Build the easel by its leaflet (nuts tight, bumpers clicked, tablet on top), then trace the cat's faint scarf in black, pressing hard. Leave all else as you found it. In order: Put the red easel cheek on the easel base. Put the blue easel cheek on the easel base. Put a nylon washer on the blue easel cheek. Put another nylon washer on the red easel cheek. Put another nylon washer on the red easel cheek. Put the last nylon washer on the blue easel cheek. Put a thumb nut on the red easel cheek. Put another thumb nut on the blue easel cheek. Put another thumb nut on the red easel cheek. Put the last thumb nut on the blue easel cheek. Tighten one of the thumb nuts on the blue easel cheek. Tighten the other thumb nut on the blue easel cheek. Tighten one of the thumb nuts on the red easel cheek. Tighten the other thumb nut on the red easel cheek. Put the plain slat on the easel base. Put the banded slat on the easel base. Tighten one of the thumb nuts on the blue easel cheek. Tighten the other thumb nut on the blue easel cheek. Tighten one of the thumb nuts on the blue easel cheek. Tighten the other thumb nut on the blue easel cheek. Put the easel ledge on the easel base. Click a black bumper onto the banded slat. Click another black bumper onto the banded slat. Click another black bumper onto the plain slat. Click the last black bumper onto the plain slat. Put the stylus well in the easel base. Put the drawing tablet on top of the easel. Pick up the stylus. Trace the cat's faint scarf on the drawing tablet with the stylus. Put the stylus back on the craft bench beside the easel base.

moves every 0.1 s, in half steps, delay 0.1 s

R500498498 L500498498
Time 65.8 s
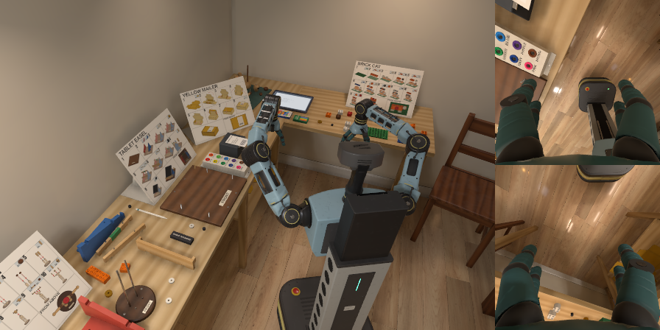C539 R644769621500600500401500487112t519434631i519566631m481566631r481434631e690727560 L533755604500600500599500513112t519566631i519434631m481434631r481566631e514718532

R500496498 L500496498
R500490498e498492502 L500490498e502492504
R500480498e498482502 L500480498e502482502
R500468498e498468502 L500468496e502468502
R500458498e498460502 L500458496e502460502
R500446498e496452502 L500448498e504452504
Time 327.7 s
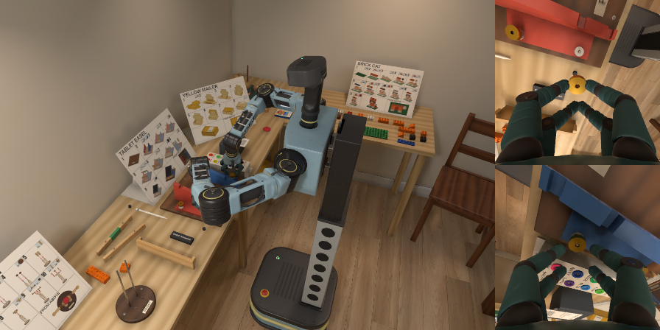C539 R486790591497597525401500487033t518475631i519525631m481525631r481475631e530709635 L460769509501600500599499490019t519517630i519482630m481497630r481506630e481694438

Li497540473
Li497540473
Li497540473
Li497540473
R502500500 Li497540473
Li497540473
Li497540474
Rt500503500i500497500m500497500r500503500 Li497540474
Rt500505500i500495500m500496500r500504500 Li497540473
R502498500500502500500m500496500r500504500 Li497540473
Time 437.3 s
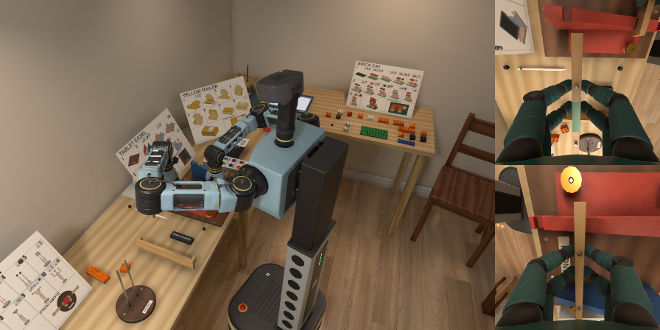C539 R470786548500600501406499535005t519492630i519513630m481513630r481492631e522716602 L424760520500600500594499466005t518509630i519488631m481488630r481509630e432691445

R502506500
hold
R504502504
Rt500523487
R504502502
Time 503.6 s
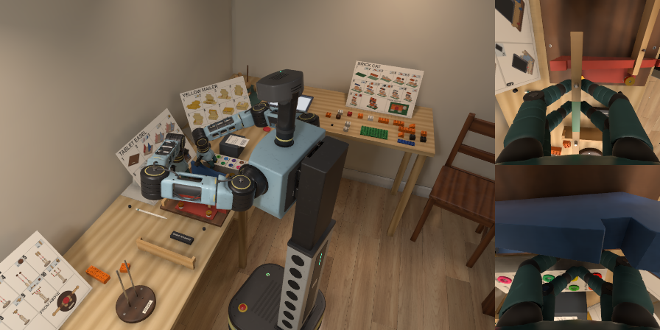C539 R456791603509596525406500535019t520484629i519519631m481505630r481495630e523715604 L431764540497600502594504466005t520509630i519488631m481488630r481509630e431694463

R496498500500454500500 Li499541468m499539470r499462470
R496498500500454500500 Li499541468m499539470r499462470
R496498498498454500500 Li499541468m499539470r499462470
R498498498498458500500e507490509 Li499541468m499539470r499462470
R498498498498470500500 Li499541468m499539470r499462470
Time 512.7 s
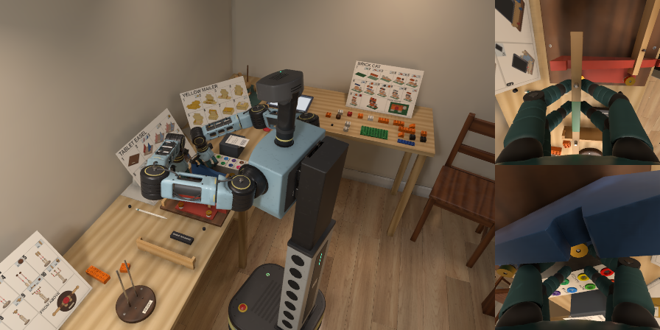C539 R457791602518596520426500568025t519481631i519523631m481516631r481484631e521717601 L431764540497600502594504466005t520509630i519488631m481488630r481509630e431694463

R502500500500496502500m500495500r500505500
Rm500495500r500505500
R502500500500496500500m500495500r500505500
R502498498m500495500r500505500
R502498498500494500500m500495500r500505500
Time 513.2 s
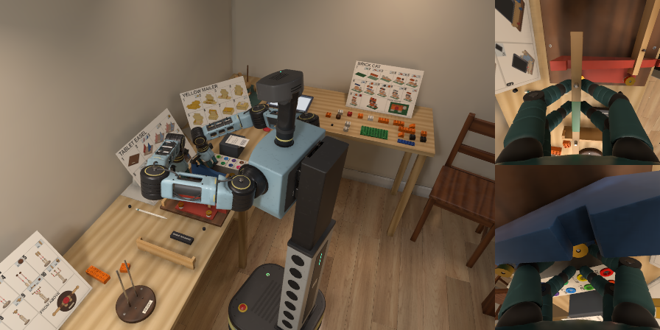C539 R457791602517597520425500566027t519479631i519523631m481509631r481491631e521717602 L431764540497600502594504466005t520509630i519488631m481488630r481509630e431694463

R500498500500484500500m500495500r500505500
R500498502500470500500t500506498i500490497m500491496r500508496
R498498502500460500500t500518493i500472489m500475485r500524485
R498498500500456500500t500527486i500459476m500463470r500536470
R498498500500456500500t500527485i500458472m500462466r500538467
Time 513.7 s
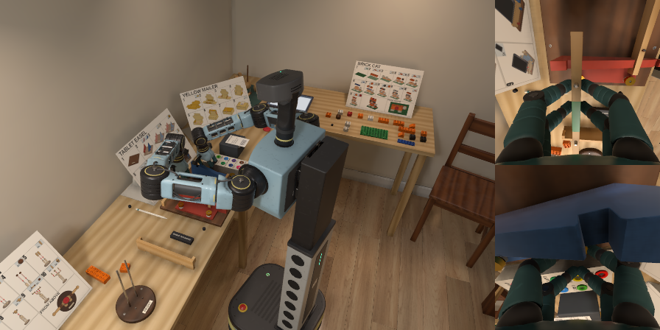C539 R457791603513597522415500552020t519483630i519520630m481505631r481495630e522716602 L431764540497600502594504466005t520509630i519488631m481488630r481509630e431694463

R498498500500456500500m500462467r500537468
R498498500500456500500i500458472
R498498500500456500500e507490509
R498498498500456500500t499526487
R498498498498456498500
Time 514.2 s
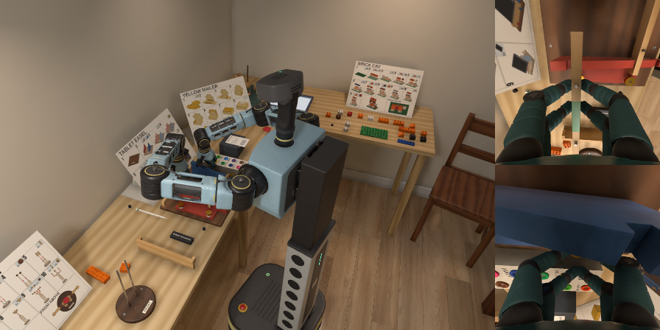C539 R456791604504596526402499519019t519484629i519520630m481505630r481496630e525715605 L431764540497600502594504466005t520509630i519488631m481488630r481509630e431694463

R496498498498456498500
R498498498498458498500
R500498498500470500500
hold
R502498496500494500500
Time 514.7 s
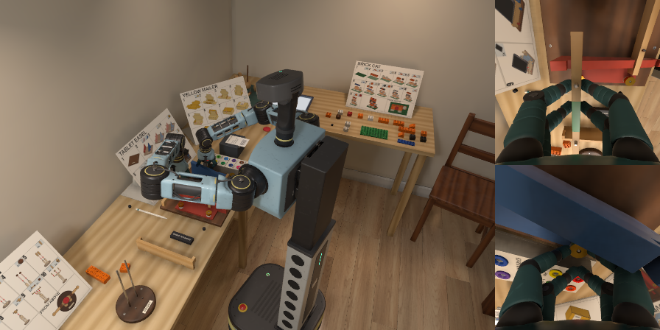C539 R454791604498596526400500494019t518484629i519520630m481505630r481496630e526714607 L431764540497600502594504466005t520509630i519488631m481488630r481509630e431694463

hold
hold
hold
R504498496500502500500t500514495i500476490m500478487r500521487
R504498496500504500500t501500500i500501500m500499500r500499500
R504498496500506500500t500498500i500502500m500502500r500498500
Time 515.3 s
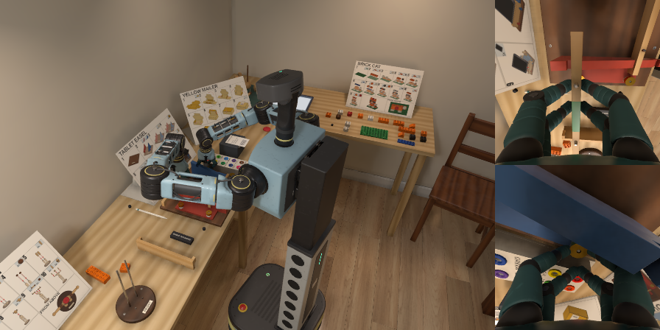C539 R454791604498596526400500493021t519484630i519521631m481505631r481494630e527714607 L431764540497600502594504466005t520509630i519488631m481488630r481509630e431694463

R504498498500506500500t500496500i500504500m500504500r500496500
R502498498500506500500t500490500i500508500m500515500r500486500
R502498500500506500500t500490501i500509500m500518500r500483501
R502500498500506500500t500495501i500505500r500485501
R502498498500506500500i500499500
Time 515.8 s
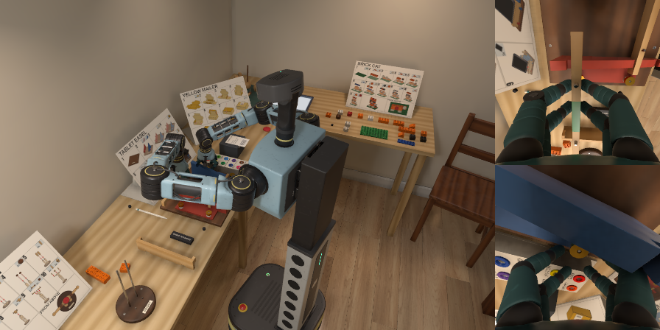C539 R455791603499597526400500498041t519473630i519530631m481522631r481479631e526714606 L431764540497600502594504466005t520509630i519488631m481488630r481509630e431694463

R502496498500506500500i500496500m500504500r500495500
R504492500500506500500r500496500
R504482500500508500500r500498500
R504470500500510500500
R504456498500514500500
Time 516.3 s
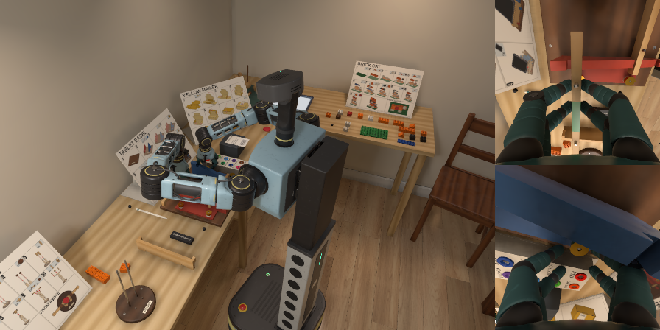C539 R455790603500597526400500502037t519474631i519527631m481526631r481474631e526714606 L431764540497600502594504466005t520509630i519488631m481488630r481509630e431694463

R504450498500516500500
R504460498
hold
hold
hold
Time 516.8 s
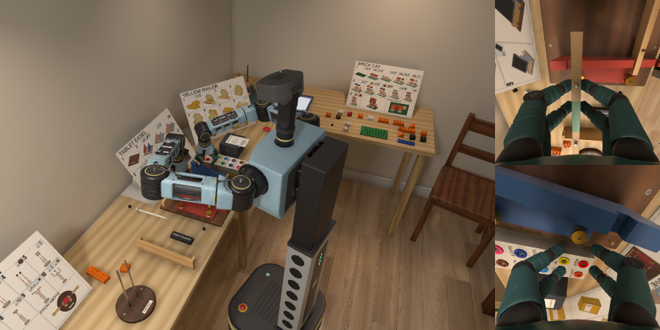C539 R455782603502597526400500510036t519474631i519526631m481526631r481474631e527711608 L431764540497600502594504466005t520509630i519488631m481488630r481509630e431694463

hold
R502466500e496480502 L490498481
R500434498500498500500e499464506 L478498462
R499410494496480500500 L462498440
R497412486492460499500 L455498429
R496428480488438499500 L451498427
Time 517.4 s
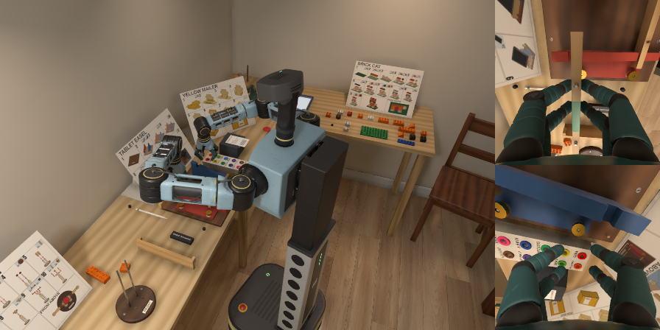C539 R455774603502597525400500507036t519474631i519526631m481526631r481474631e527706609 L428764535497600502594504466005t520509630i519488631m481488630r481509630e431694458

R494446477484424496500 L456498435
R491464473482416494500 L470500455
R489476471483414492500
R487486467485414490500
R487494465485414488500e483496488
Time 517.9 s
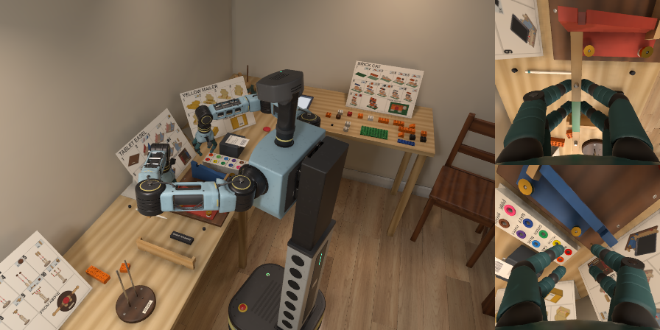C539 R453763598494599514410500456036t519474631i519526631m481526631r481474631e530702611 L419764523497600502594504466005t520509630i519488631m481488630r481509630e431695447

R486502460487414489500 Le500496504
R484508460489418487500
R486524460491430489500
R489540467495448491500
R494534479496468496500
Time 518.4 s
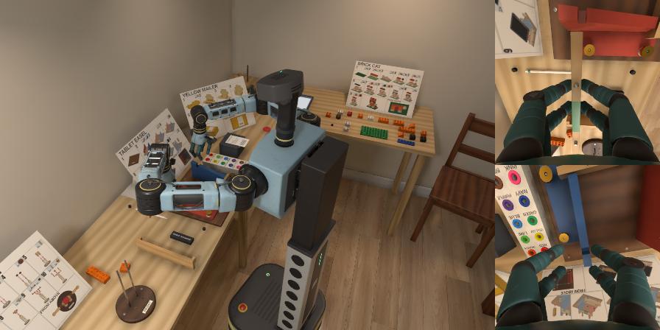C539 R450764590498600502452500412036t519474631i519526631m481526631r481474631e525702608 L419764523497600502594504466005t520509630i519488631m481488630r481509630e431695447

hold
hold
R504500500
hold
hold
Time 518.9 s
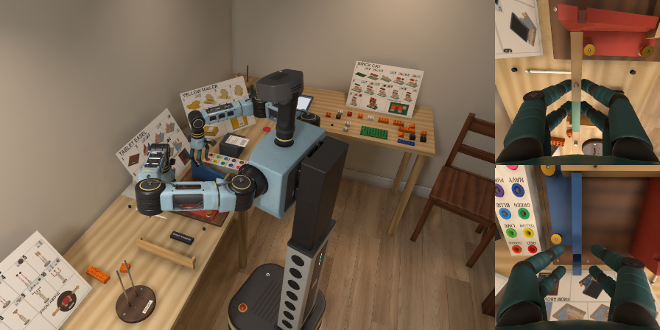C539 R449768587500600500465500406036t519474631i519526631m481526631r481474631e523705606 L419764523497600502594504466005t520509630i519488631m481488630r481509630e431695447

hold
R502526500t500504500i500495500m500495500r500505500
R502552500
R502574498t500504500i500495500m500495500r500505500
R502578500t500504500i500495500m500495500r500505500
R504568498t500504500i500495500m500495500r500505500
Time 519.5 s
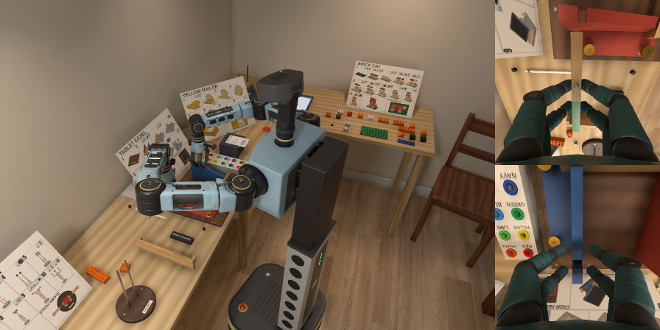C539 R448777587501600500465500406027t519478631i519521631m481521631r481479631e522710604 L419764523497600502594504466005t520509630i519488631m481488630r481509630e431695447

R504552498t500504500i500495500m500495500r500505500
R502530500t500504500i500495500m500495500r500505500
Rt500504500i500495500m500495500r500505500
Rt500504501i500495500m500495500r500501500
Rt500504499i500492497m500492497r500509497
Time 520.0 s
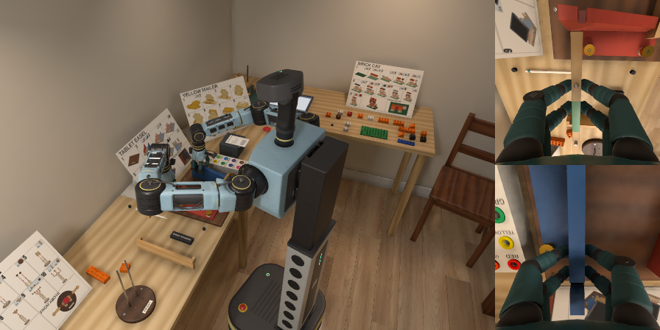C539 R448786587500600500465500406016t519484631i519515631m481515631r481484632e522713603 L419764523497600502594504466005t520509630i519488631m481488630r481509630e431695447

Rt500515493i500476487m500475487r500526487
R504500500t500525485i500463475m500462474r500539474
R505500507500504500500t500528483i500460470m500459469r500542469
R507498511500508500500t500527484m500460470
R507498511t500526485
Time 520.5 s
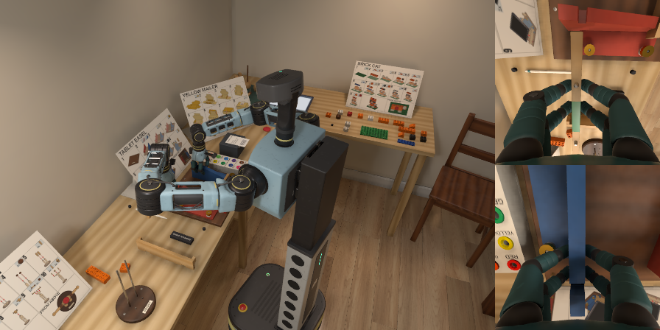C539 R449786587500600500464500407011t519486630i519513630m481513631r481486630e522713603 L419764523497600502594504466005t520509630i519488631m481488630r481509630e431695447

R507498511r500540471
hold
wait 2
R504498502500500500500
hold
hold
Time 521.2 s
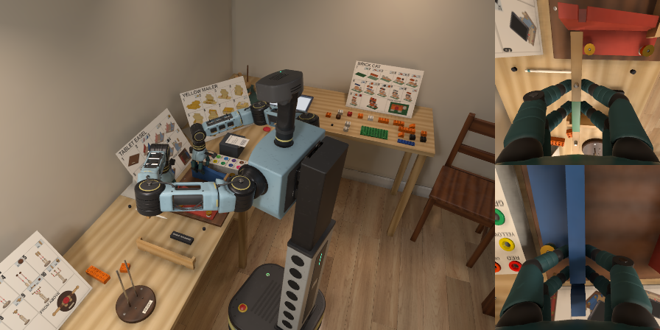C539 R449786588500600499462499407011t519486630i519513630m481514631r481487630e522713604 L419764523497600502594504466005t520509630i519488631m481488630r481509630e431695447

hold
R504498500500500500500
hold
hold
hold
R504498500500500500500
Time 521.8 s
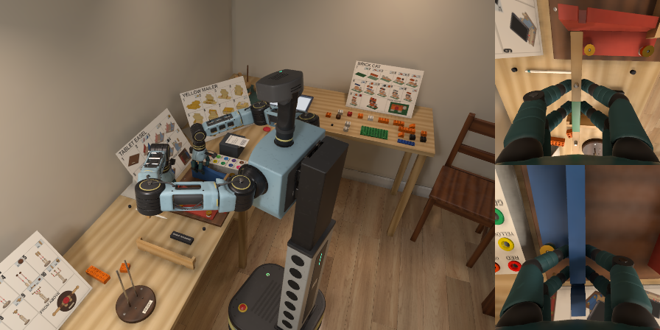C539 R449786588500600499463499407011t519486630i519513630m481514631r481487630e522713604 L419764523497600502594504466005t520509630i519488631m481488630r481509630e431695447

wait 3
Rt500521489i500466478m500465477r500534479
Rt500508497i500486494m500485494r500514494
Rt500499500i500501500m500501500r500499500
Rt500497500i500503500m500503500r500497500
Rt500496500i500504500m500505500r500496500
Rt500490501i500511500m500511500r500489500
hold
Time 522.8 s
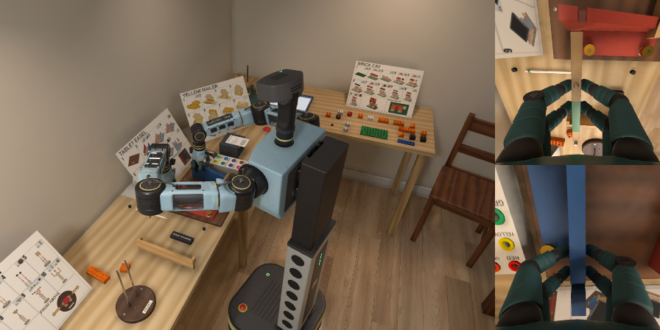C539 R449786588500600499463499407023t519480630i519519631m481520631r481481631e522713604 L419764523497600502594504466005t520509630i519488631m481488630r481509630e431695447

Rt500494501i500507500m500507500r500493500
Rm500502500
hold
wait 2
R504466502502504500500t500501500i500499500m500499500r500501500
R505428507
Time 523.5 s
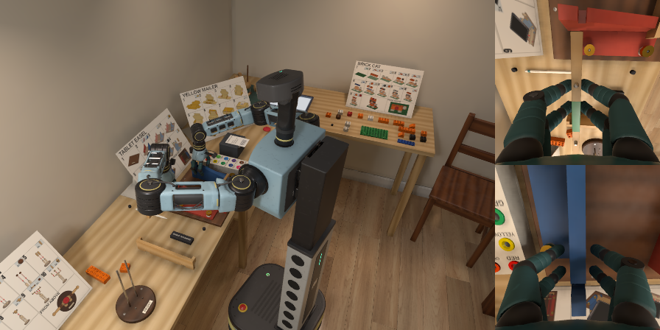C539 R449786588500600499463499407036t519474631i519526631m481526631r481474631e522713604 L419764523497600502594504466005t520509630i519488631m481488630r481509630e431695447

R505384507502506500500
R506364505502510500500
R505366507505532507500e512438517
R509384513509558511500
R514410525513578513500
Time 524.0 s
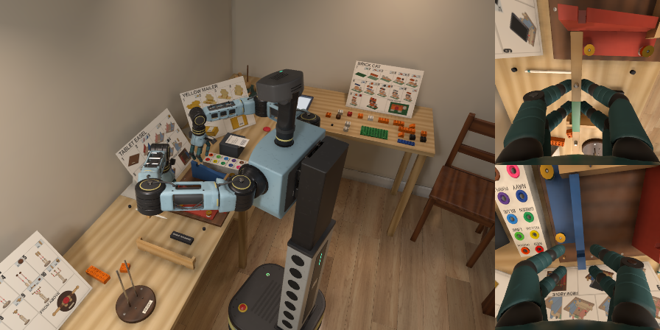C539 R449760590496600503448500415034t519475631i519525631m481525631r481475631e526702608 L419764523497600502594504466005t520509630i519488631m481488630r481509630e431695447

R516434538515586513500
R521464550515586513500
R522494558517586512500
R521532552519586510500e508506505
R516562544520584506500e494516495
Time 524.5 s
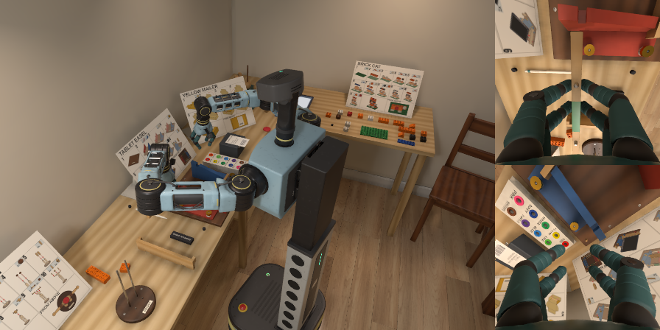C539 R453753600493598518407501463034t519475631i519525631m481525631r481475631e530698611 L419764523497600502594504466005t520509630i519488631m481488630r481509630e431695447

R511596527516566504500
R508616517512544503500
R505618509
R506602503
R504566500
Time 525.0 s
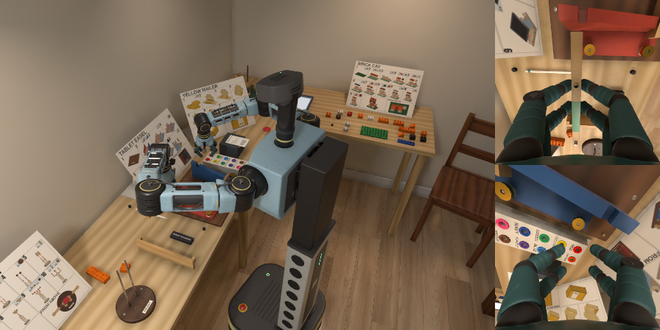C539 R454775604499596527400501494034t519475631i519525631m481525631r481475631e528707609 L419764523497600502594504466005t520509630i519488631m481488630r481509630e431695447

R504534498
hold
R502500498500500500500
hold
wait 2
R500514498498498502500
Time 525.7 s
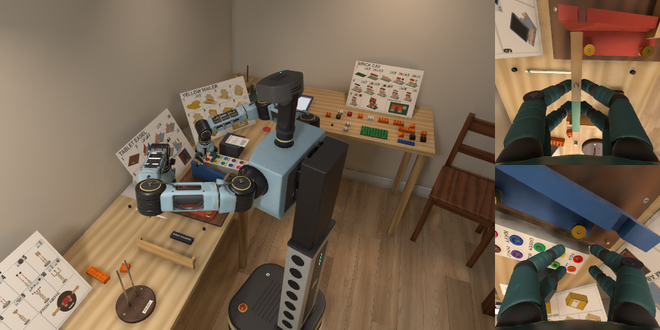C539 R454779604499596527400501494034t519475631i519525631m481525631r481475631e527709609 L419764523497600502594504466005t520509630i519488631m481488630r481509630e431695447

R499530494
R499542494498496502500
R500544496
R500540498e493514489
R502534500
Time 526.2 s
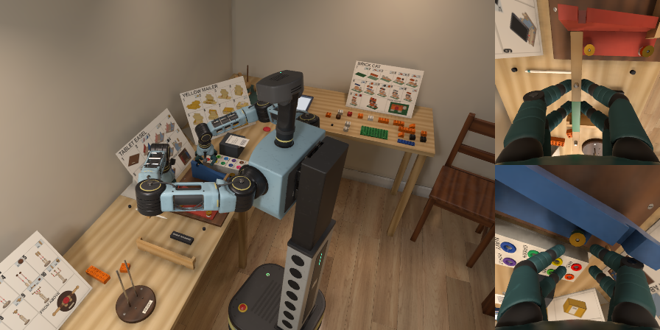C539 R454786604498597526400500492034t519475631i519525631m481525631r481475631e527713607 L419764523497600502594504466005t520509630i519488631m481488630r481509630e431695447

R502524500
R504516500
R502508498
hold
hold
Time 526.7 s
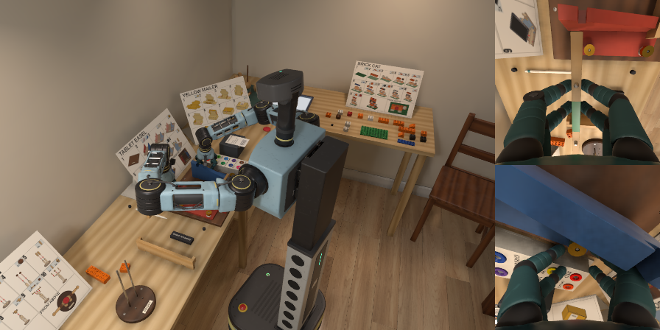C539 R454791604498597526400500492034t519475631i519525631m481525631r481475631e526714606 L419764523497600502594504466005t520509630i519488631m481488630r481509630e431695447

hold
R502498500500502500500t500505500i500495500m500495500r500505500
hold
R502500500500504500500t500505500m500495500r500505500
Rt500505500i500496500m500495500r500505500
R502500498500504502500t500500499i500496500m500495500r500505500
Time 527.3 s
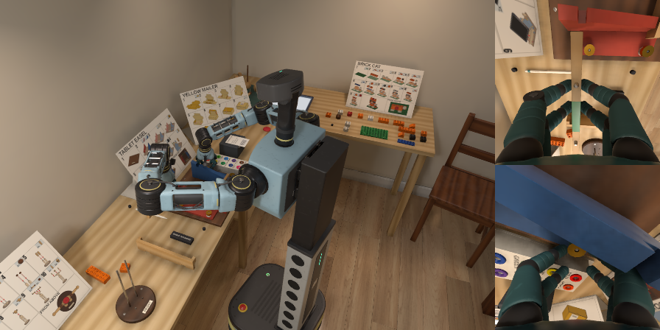C539 R454791604498597526400500493025t519480631i519521631m481520631r481480631e526714606 L419764523497600502594504466005t520509630i519488631m481488630r481509630e431695447

R502498498i500496500m500495500r500505500
Ri500501500m500495500r500505500
R504498500500502500500i500501500m500495500r500505500
R504498500500504500500t500499500m500495500r500505500
Rm500495500r500505500
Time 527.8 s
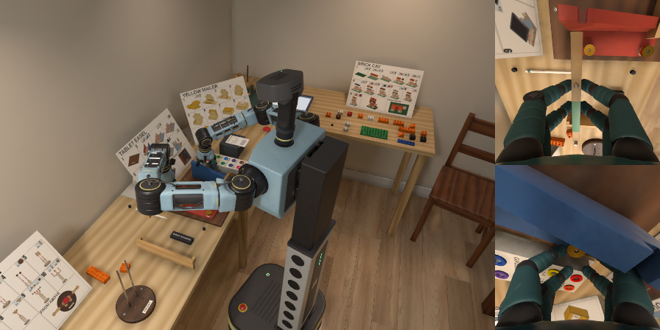C539 R454791604498597526400499495025t518479631i519520631m481514631r481486631e526714606 L419764523497600502594504466005t520509630i519488631m481488630r481509630e431695447

R502498500500504500500m500495500r500505500
R502500500500506500500m500495500r500505500
R504500498500516500500m500495500r500505500
R506500499500530500500t500504499i500492498m500493497r500507497
R508498499500538500500t500516495i500474489m500477486r500523487
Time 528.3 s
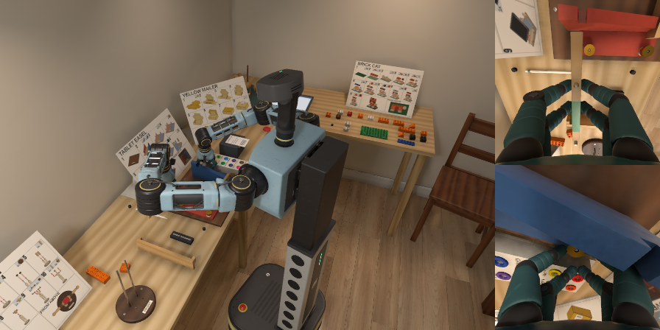C539 R454791604500597526400500502026t518478631i519520631m481507632r481493631e525715606 L419764523497600502594504466005t520509630i519488631m481488630r481509630e431695447

R508498499500544500500t500504501i500499500m500497500r500503500
R508498499500544500500t500508497i500485494m500485492r500515492
R508498499500544500500t500519492i500469484m500470480r500530480
R508498499500544500500t500529484i500457470m500460465r500540465
R506498497500544500500t500527486i500458471
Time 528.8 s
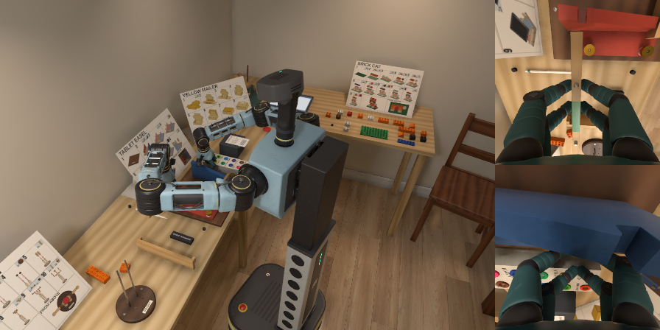C539 R455791604508597524405500533020t518481630i519518631m481505631r481495631e523716603 L419764523497600502594504466005t520509630i519488631m481488630r481509630e431695447

R506498497500544500500t500527486i500458471m500460466r500539466e485500487
R506498497500544500500
R506496497500544500500
R506496497500542500500
R504498496500530500500
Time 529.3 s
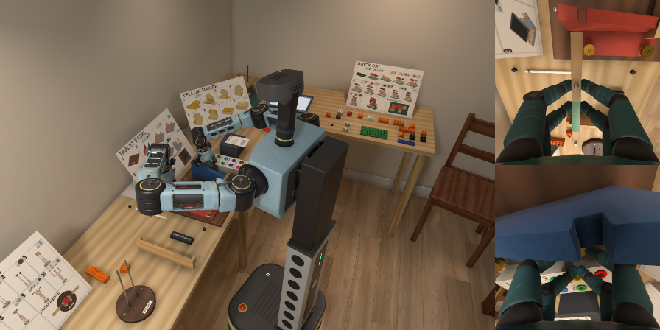C539 R457791603515597521419500559019t518482630i519517631m481505631r481496630e521717602 L419764523497600502594504466005t520509630i519488631m481488630r481509630e431695447

hold
hold
hold
R502496500500498502500t500521490i500466480m500468476r500532476
R502496500500496502500t500508498i500487496m500488494r500512494
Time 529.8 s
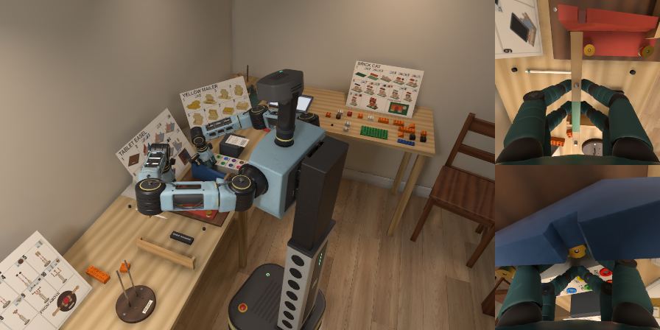C539 R457791603518597519427500568020t518481630i519517631m481505631r481495630e521717601 L419764523497600502594504466005t520509630i519488631m481488630r481509630e431695447

R502498500500494500500t500499500i500501500m500501500r500499500
R502498500500494500500t500497500i500503500m500503500r500497500
R502498500500494500500t500496500i500505500m500505500r500495500
R502498500500494500500t500491500i500508500m500517500r500483500
R502498500500494500500i500506500
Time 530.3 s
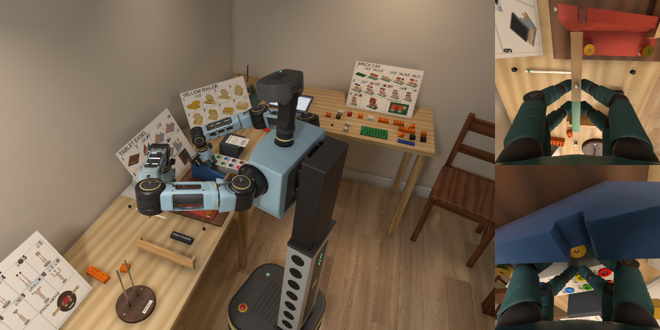C539 R457791603517597520424500565031t518475630i519523631m481512631r481488631e521717601 L419764523497600502594504466005t520509630i519488631m481488630r481509630e431695447

R502498500500490500500t501498501i500502500r500487500
R500498502500468500500t501504501
R496500504500442500500
R494500503500424500500
R494500503500416500500m500501500e514488517
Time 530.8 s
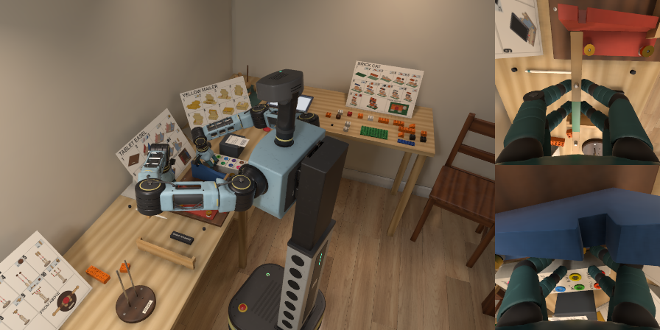C539 R456791603511597523409500542033t519476631i519525631m481524631r481476631e523717603 L419764523497600502594504466005t520509630i519488631m481488630r481509630e431695447

R494498503500414500500
R492498501500418500500
R494498499500442500500
Lt500474484i499541468m499539470r499461469
hold
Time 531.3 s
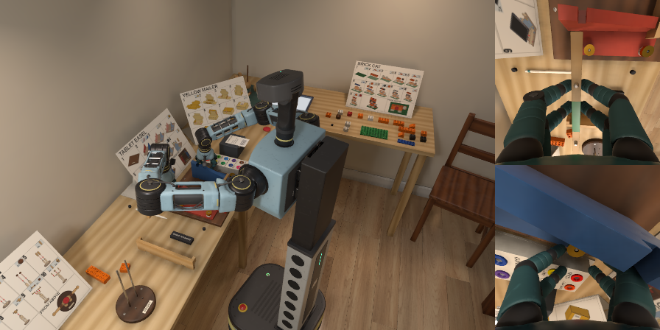C539 R454791604498597526400500493033t519476631i519525631m481525631r481475631e526715606 L419764523497600502594504466005t520509630i519488631m481488630r481509630e431695447

hold
hold
Rt500505500i500495500m500495500r500505500
R504500500500502500500
Rt500505500i500495500m500494500r500505500
R502498500500504502500t499500500i500495500m500494500r500505500
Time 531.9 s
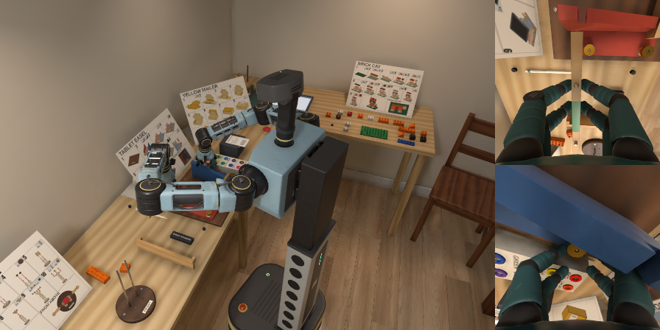C539 R454791604498597526400500493025t519480631i519521631m481520631r481480631e526715606 L419764523497600502594504466005t520509630i519488631m481488630r481509630e431695447

R502498500i500495500m500495500r500505500
R502498500500504500500i500500499m500494500r500505500
Ri500501500m500495500r500505500
R502498498500504500500m500495500r500505500
Rm500494500r500505500
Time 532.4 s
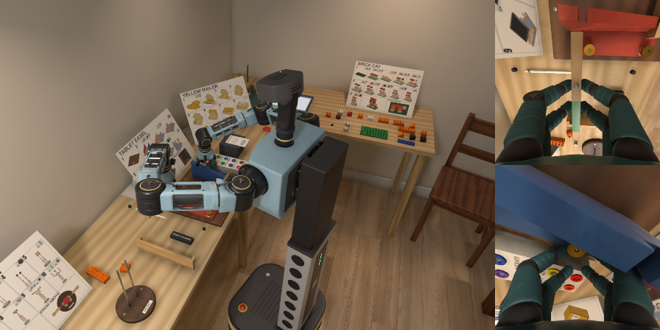C539 R454791604499597526400500495026t518478632i519520631m481512631r481487631e526715606 L419764523497600502594504466005t520509630i519488631m481488630r481509630e431695447

Rm500494500r500505500
R502500500500502500500m500494500r500505500
R504500500500506500500m500495500r500505500
R504500500500518500500r500505500
R506498499500530500500t501512495i500482493m500484491r500515492
